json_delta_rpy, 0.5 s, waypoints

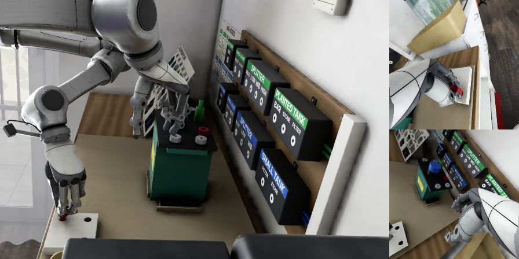R 572 -267 316, -7 -6 -100, 82 57 -9, 66, tips 12 10 134, 26 91 135, 7 92 135, -11 43 71. L 390 -187 68, 0 0 -100, -58 82 0, 15, tips 16 -35 134, 26 -65 135, 6 -68 135, -11 -44 67. Base. Camera 516 -941 623, 18 90 -40, 98 -13 14

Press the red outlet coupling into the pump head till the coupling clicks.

{"right": {"position": {"x": -0.3, "y": 0.0, "z": -0.1}, "grip": 0.64, "thumb": {"thumb_x": -0.1, "thumb_y": 0.3, "thumb_z": 0.0}, "index": {"index_x": 0.0, "index_y": 0.2, "index_z": 0.0}, "middle": {"middle_x": 0.0, "middle_y": -0.3, "middle_z": -0.1}, "ring": {"ring_x": 0.0, "ring_y": -0.1, "ring_z": -0.7}}, "left": {"position": {"x": 0.5, "y": -0.2, "z": 71.0}, "grip": 0.00, "thumb": {"thumb_x": 1.0, "thumb_y": -20.9, "thumb_z": -7.0}, "index": {"index_x": -2.2, "index_y": 10.9, "index_z": -3.8}, "middle": {"middle_x": 0.3, "middle_y": 11.0, "middle_z": -4.0}, "ring": {"ring_x": 0.0, "ring_y": -1.3, "ring_z": -6.0}}}
